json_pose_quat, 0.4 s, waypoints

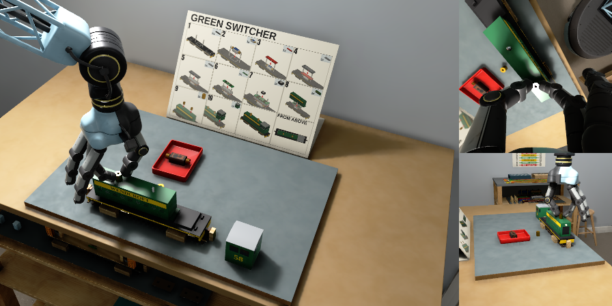R 512 -432 129, -1 0 -100, -49 87 0, 9, tips 0 -17 176, 30 96 176, 0 15 177, -30 95 176. Camera -246 -617 857, 75 -5 -66, -3 -100 5
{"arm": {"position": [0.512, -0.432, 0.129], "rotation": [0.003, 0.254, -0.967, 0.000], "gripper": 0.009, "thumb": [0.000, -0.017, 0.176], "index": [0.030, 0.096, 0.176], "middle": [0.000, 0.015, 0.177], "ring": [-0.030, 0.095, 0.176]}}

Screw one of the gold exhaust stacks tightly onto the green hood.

{"arm": {"position": [0.512, -0.432, 0.134], "rotation": [0.003, 0.254, -0.967, 0.001], "gripper": 0.011, "thumb": [0.000, -0.018, 0.176], "middle": [0.000, 0.017, 0.178], "ring": [-0.030, 0.094, 0.176]}}
